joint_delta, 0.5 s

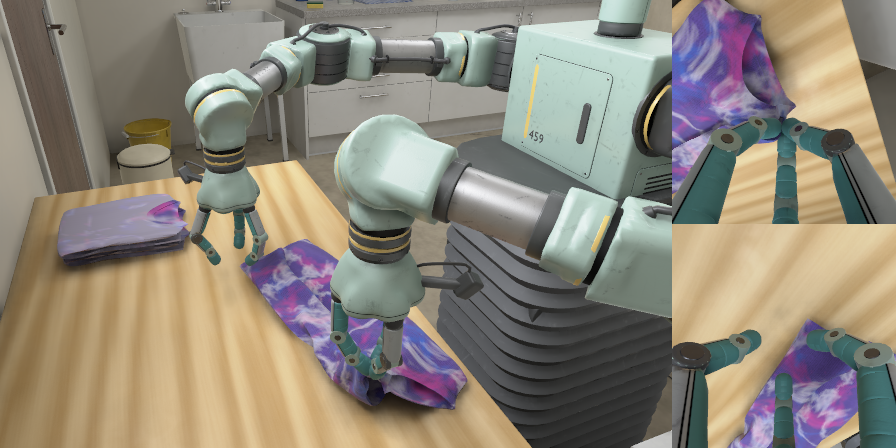R joints 96 15 -101 61 -112 101 7, 623 -106 54, 1 0 -100, -99 -12 -1, 47, tips 0 -32 147, 28 16 147, -27 15 147. L joints 89 41 -81 93 -132 121 100, 535 238 89, 0 0 -100, 0 100 0, 0, tips 0 6 148, 8 -7 147, -7 0 146. Torso joints 263. Base. Camera 731 632 509, -31 -82 -49, -93 36 0

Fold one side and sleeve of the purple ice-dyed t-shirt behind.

R478504501524494480513501t500500500i500500500m500500500 L500500500500500500500525t500476484i473518478m526511480
